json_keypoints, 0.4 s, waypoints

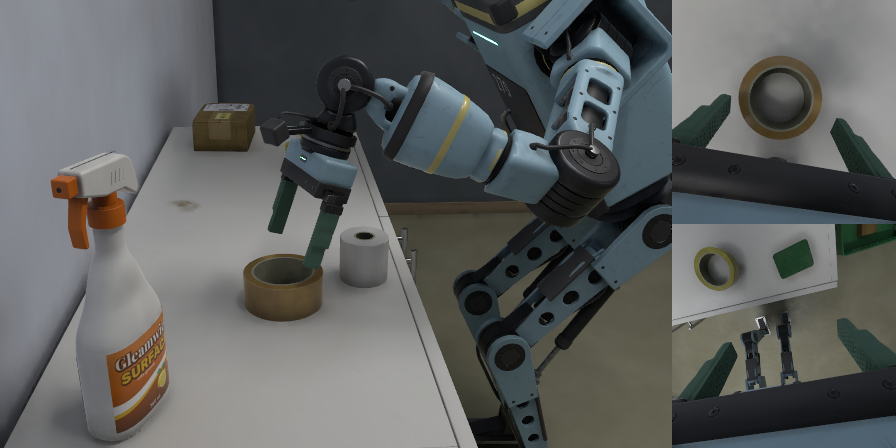R 424 -189 333, 0 0 -100, 0 -100 0, 110. L 557 532 84, 32 14 -94, 37 -93 -1, 110. Camera 570 1347 453, -7 -92 -39, -100 8 1
{"right": {"points": [423.7, -188.8, 452.9, 423.8, -123.8, 332.9, 423.8, -253.8, 332.9]}, "left": {"points": [518.8, 515.4, 196.5, 580.7, 471.3, 83.1, 532.9, 592.1, 84.5]}}

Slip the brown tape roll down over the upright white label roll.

{"right": {"points": [423.9, -188.6, 452.8, 423.9, -123.6, 332.8, 424.0, -253.6, 332.8]}, "left": {"points": [533.2, 525.9, 141.0, 595.3, 481.8, 27.7, 547.5, 602.7, 29.0]}}
